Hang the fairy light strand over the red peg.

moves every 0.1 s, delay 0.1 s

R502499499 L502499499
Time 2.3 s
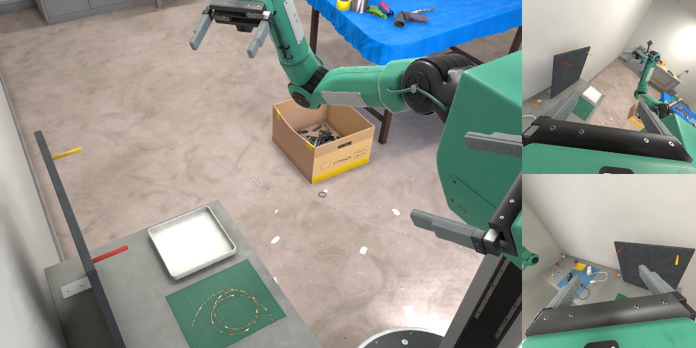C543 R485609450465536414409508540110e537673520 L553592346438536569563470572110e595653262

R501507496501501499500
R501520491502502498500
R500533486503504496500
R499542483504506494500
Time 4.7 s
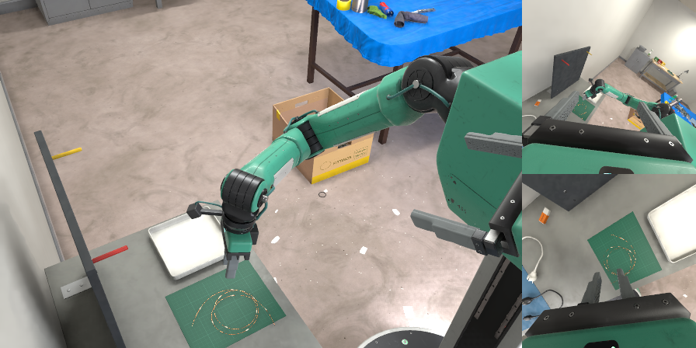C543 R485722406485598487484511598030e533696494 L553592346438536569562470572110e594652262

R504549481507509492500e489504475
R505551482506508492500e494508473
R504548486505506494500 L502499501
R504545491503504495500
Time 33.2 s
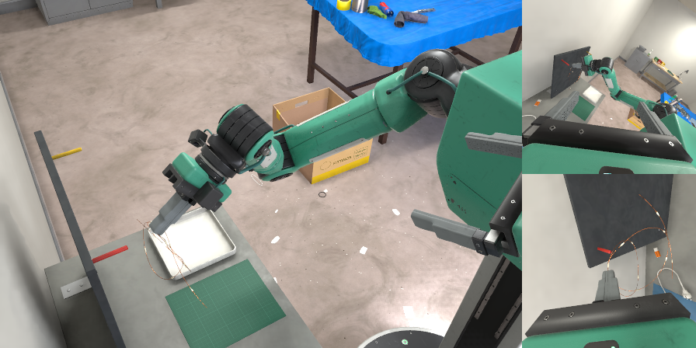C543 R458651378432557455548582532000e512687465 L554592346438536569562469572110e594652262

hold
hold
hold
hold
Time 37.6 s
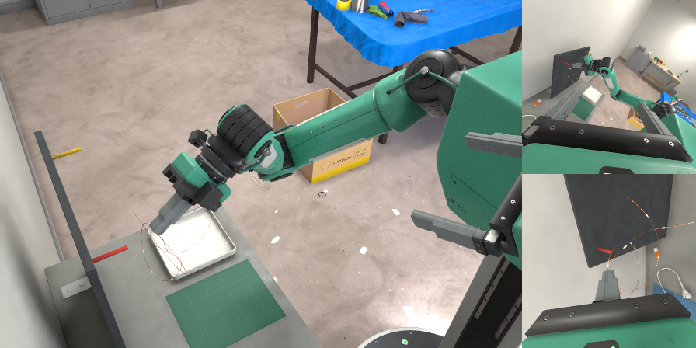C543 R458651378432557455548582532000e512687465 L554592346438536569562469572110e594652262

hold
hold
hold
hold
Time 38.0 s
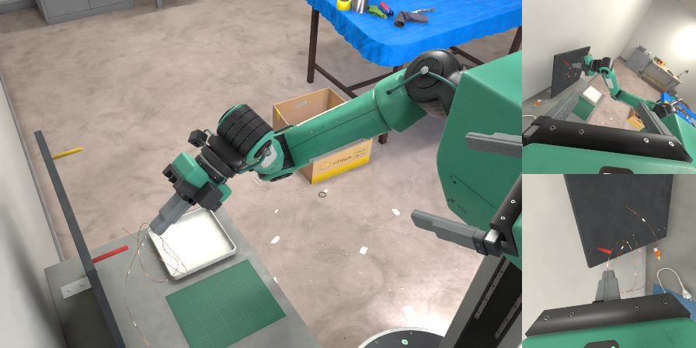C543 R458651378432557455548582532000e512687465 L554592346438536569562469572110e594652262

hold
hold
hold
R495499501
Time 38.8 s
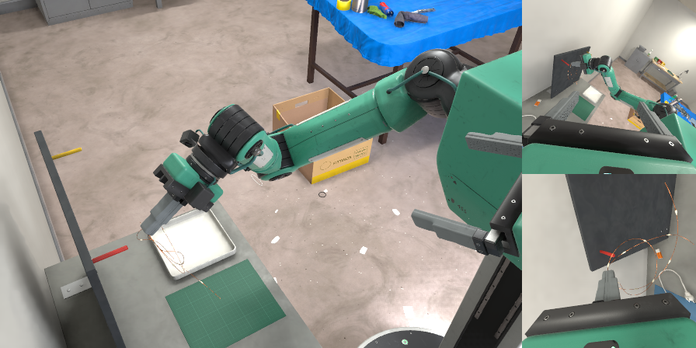C543 R454652378432557455548582532000e511686464 L554592346438536569562469572110e594652262

R476500490
R478501487
R482504487
R489507488
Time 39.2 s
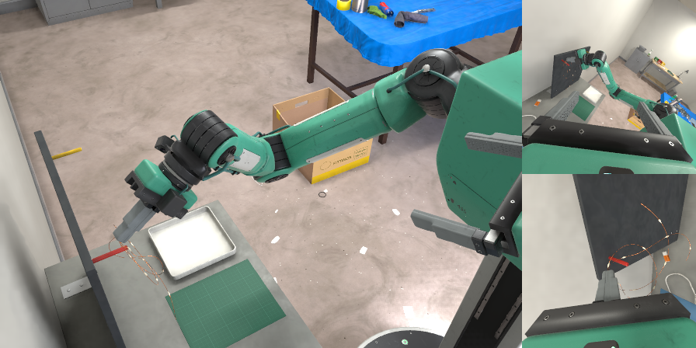C543 R443652374432558455548582532000e509684460 L553592346438536569562469572110e594652262

R496510490
R500511493
R502508496
R502504498
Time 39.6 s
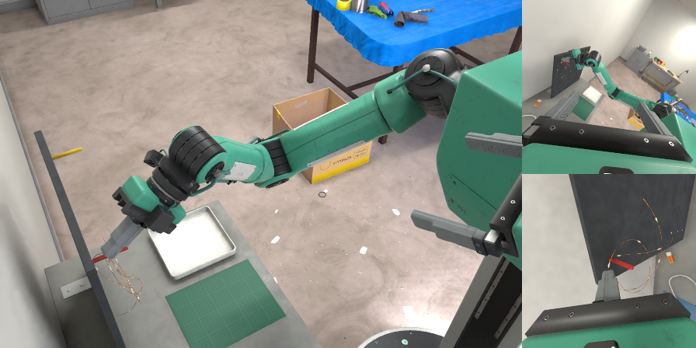C543 R440656369432557455548582532000e509685457 L553592346438536569562469572110e594652262

hold
hold
hold
hold
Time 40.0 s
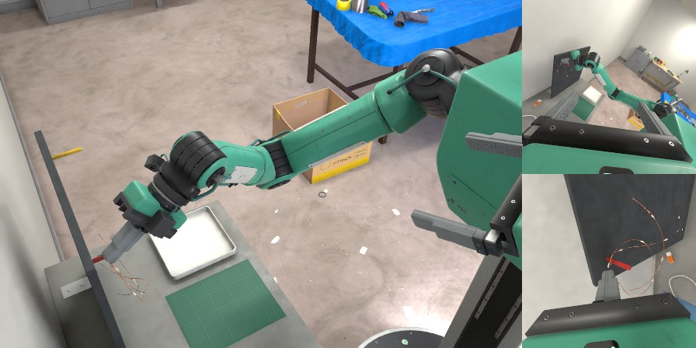C543 R440658369432557455548582531000e510686457 L554592346438536569562469572110e594652262

hold
hold
hold
hold
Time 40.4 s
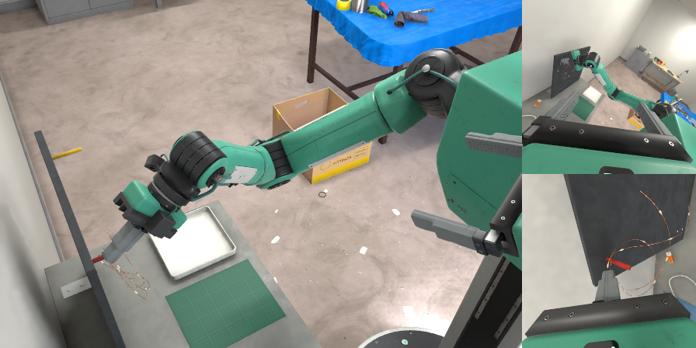C543 R440658369432557455548582531000e510686457 L554592346438536569562469572110e594652262

hold
hold
hold
hold
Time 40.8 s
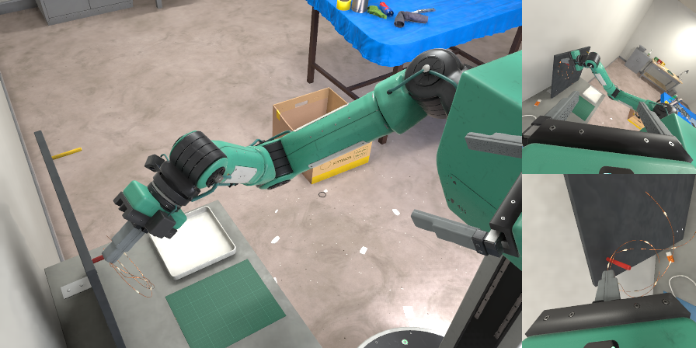C543 R440658369432557455548582531000e510686457 L554592346438536569562469572110e594652262

hold
hold
hold
hold
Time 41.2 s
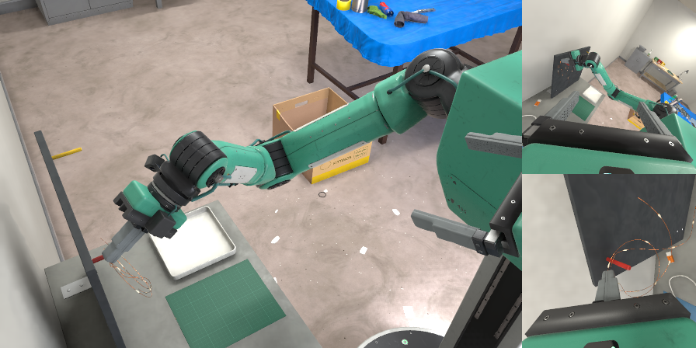C543 R440658369432557455548582531000e510686457 L554592346438536569562469572110e594652262

hold
hold
hold
hold
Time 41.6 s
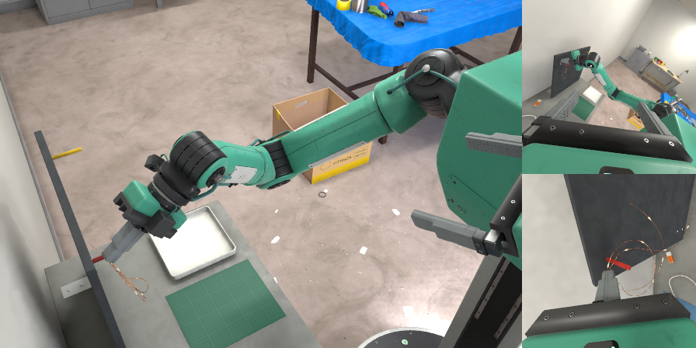C543 R440658369432557455548582531000e510686457 L554592346438536569562469572110e594652262

hold
hold
hold
hold
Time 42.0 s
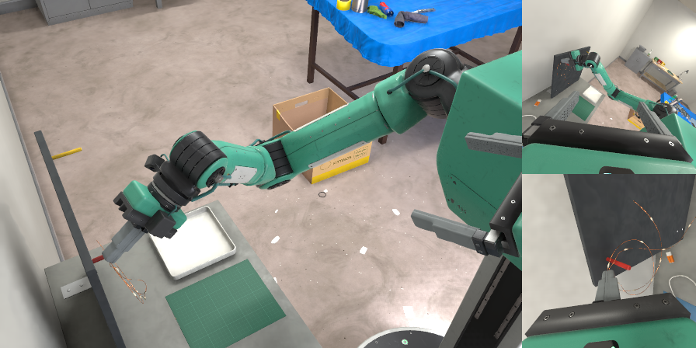C543 R440658369432557455548582531000e510686457 L554592346438536569562469572110e594652262

hold
hold
hold
hold
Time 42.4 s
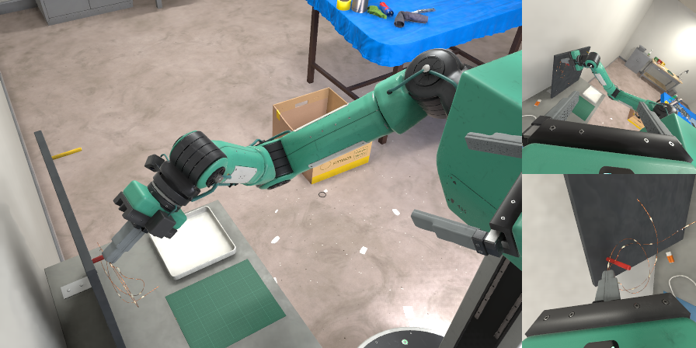C543 R440658369432557455548582531000e510686457 L554592346438536569562469572110e594652262

hold
hold
hold
hold
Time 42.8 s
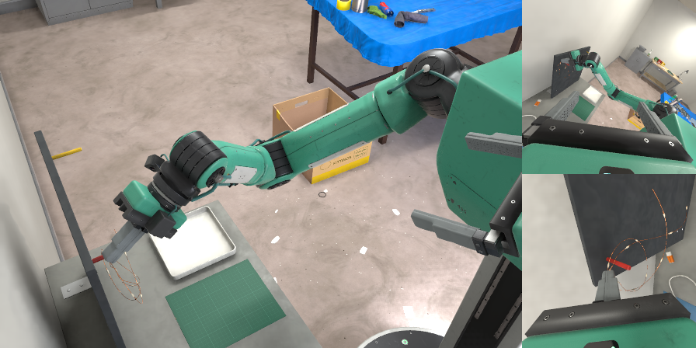C543 R440658369432557455548582531000e510686457 L554592346438536569562469572110e594652262

hold
hold
hold
hold
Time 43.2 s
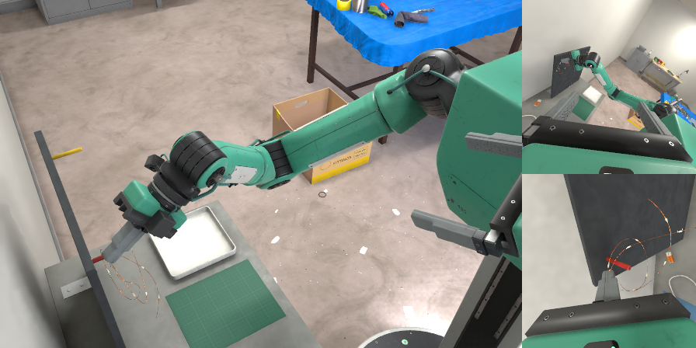C543 R440658369432557455548582531000e510686457 L554592346438536569562469572110e594652262

hold
hold
hold
hold
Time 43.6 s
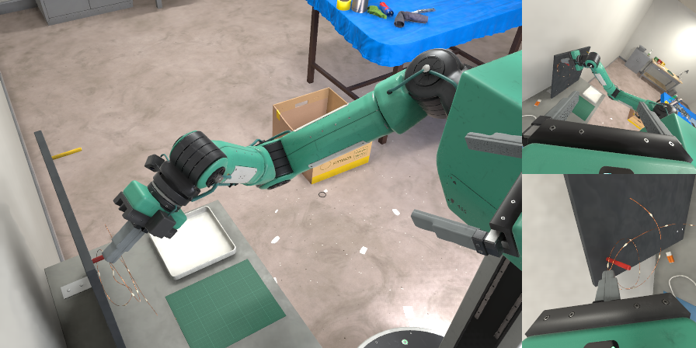C543 R440658369432557455548582531000e510686457 L554592346438536569562469572110e594652262

hold
hold
hold
hold
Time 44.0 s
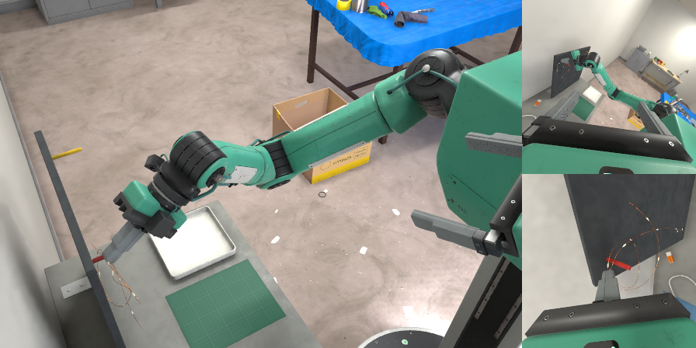C543 R440658369432557455548582531000e510686457 L554592346438536569562469572110e594652262

hold
hold
hold
hold
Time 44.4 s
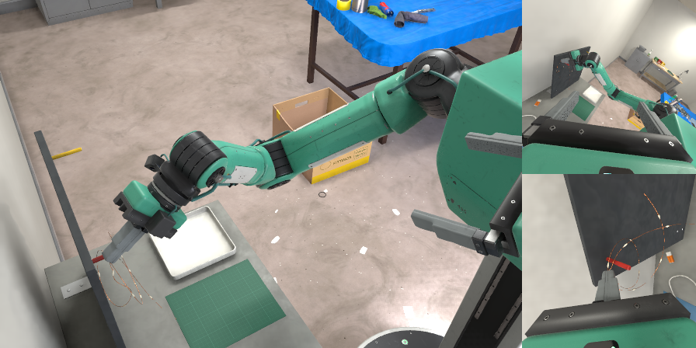C543 R440658369432557455548582531000e510686457 L554592346438536569562469572110e594652262

hold
hold
hold
hold
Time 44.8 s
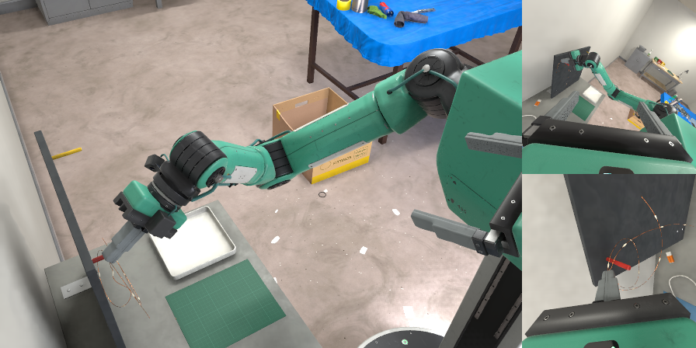C543 R440658369432557455548582531000e510686457 L554592346438536569562469572110e594652262

hold
hold
hold
hold
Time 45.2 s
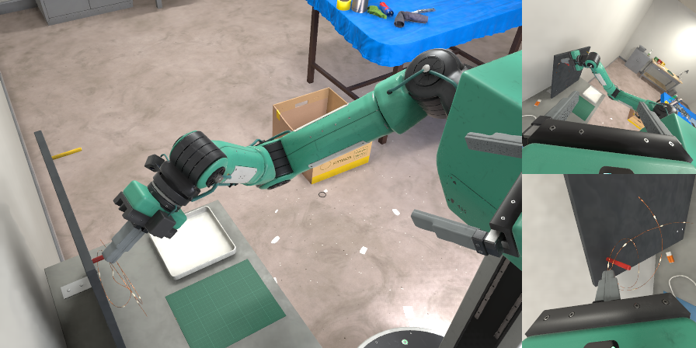C543 R440658369432557455548582531000e510686457 L554592346438536569562469572110e594652262

hold
hold
hold
hold
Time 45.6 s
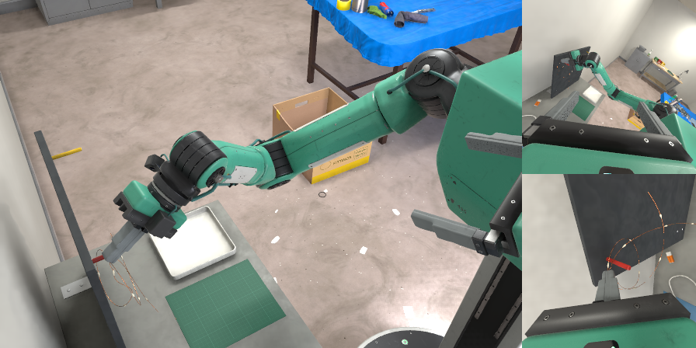C543 R440658369432557455548582531000e510686457 L554592346438536569562469572110e594652262

hold
hold
hold
hold
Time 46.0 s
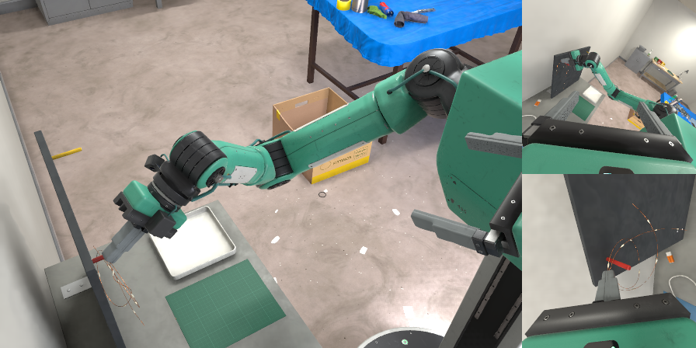C543 R440658369432557455548582531000e510686457 L554592346438536569562469572110e594652262

hold
hold
hold
hold
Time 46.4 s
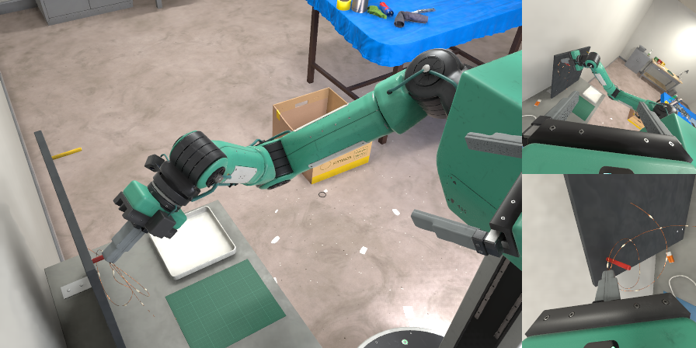C543 R440658369432557455548582531000e510686457 L554592346438536569562469572110e594652262

hold
R501501500
R501503500500500500524
R502503500
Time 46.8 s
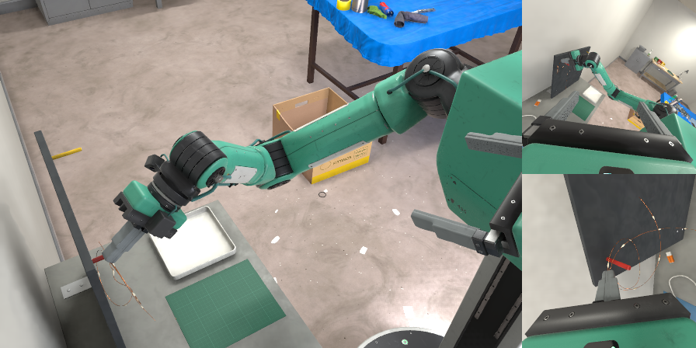C543 R440658369432557455548582531000e510686457 L554592346438536569562469572110e594652262

hold
hold
R501499501500500500521
R503499502
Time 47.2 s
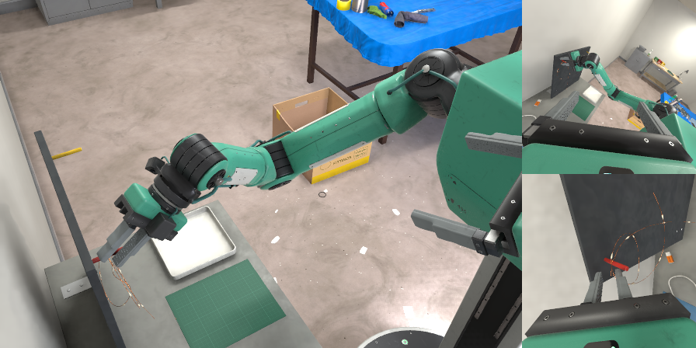C543 R440659369432557455548582531024e510686457 L554592346438536569562469572110e594652262

R506499504500500500525
R511499506
R515498508500500500528
R519498510
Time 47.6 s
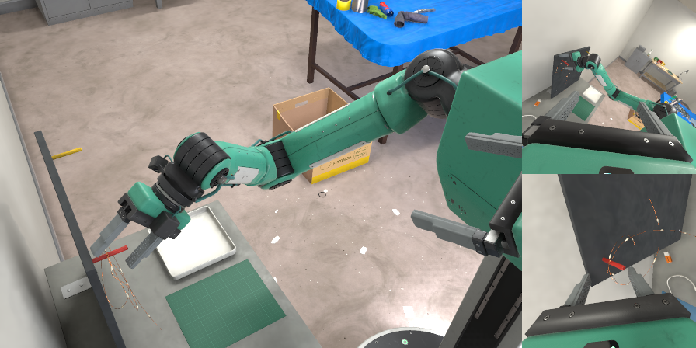C543 R441659369432557455548582532070e511687459 L553592346438536569562469572110e594652262

R522498513500500500519
R526497515
R529496517
R531495518
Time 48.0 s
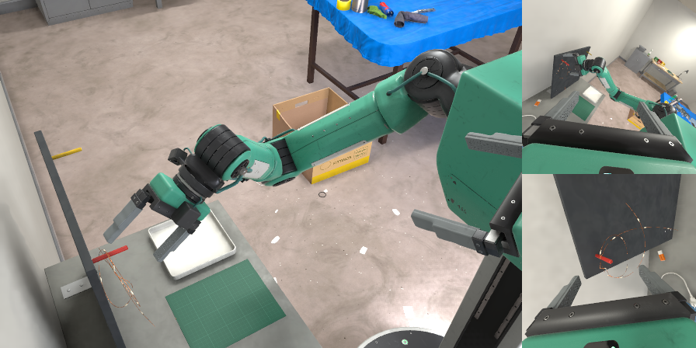C543 R451658375432557455548582531110e513689463 L554592346438536569563469572110e594652262

R531494517
R528493515
R524494514
R519496511
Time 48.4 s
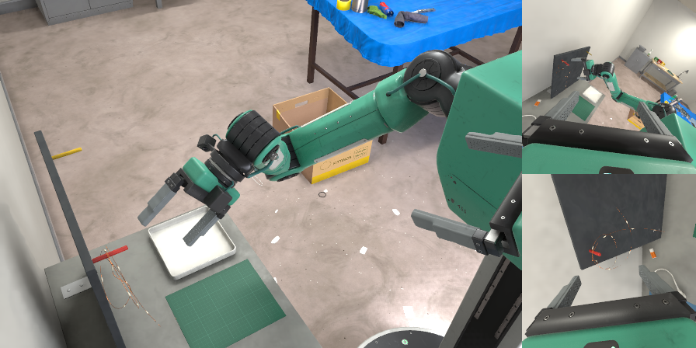C543 R463656382432557455548582532110e516691469 L554592346438536569563469572110e594652262

R516497509e501499508
R510497505
hold
hold
